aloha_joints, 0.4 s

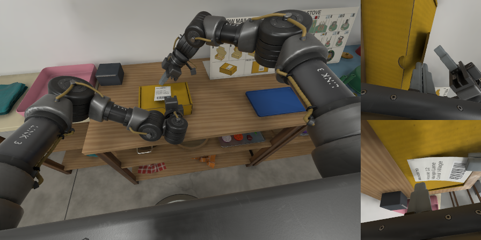R joints 95 11 -105 63 -46 27 63, 661 1 120, 5 57 -82, -100 1 -5, 0. L joints 78 2 -119 106 16 -104 13, 568 -24 98, 96 3 -29, 29 -2 96, 0. Torso joints 685. Base. Head -8 55. Camera 122 -10 570, 57 -8 -82, -14 -99 0
[1.357, 0.040, -2.077, 1.846, 0.275, -1.806, 0.219, 0.00, 1.651, 0.190, -1.841, 1.103, -0.803, 0.471, 1.106, 0.00, 0.685, 0.000, 0.000, 0.000, -0.141, 0.961]

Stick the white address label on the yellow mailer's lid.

[1.357, 0.040, -2.076, 1.846, 0.275, -1.806, 0.217, 0.00, 1.626, 0.187, -1.845, 1.094, -0.789, 0.458, 1.093, 0.00, 0.685, 0.000, 0.000, 0.000, -0.142, 0.961]
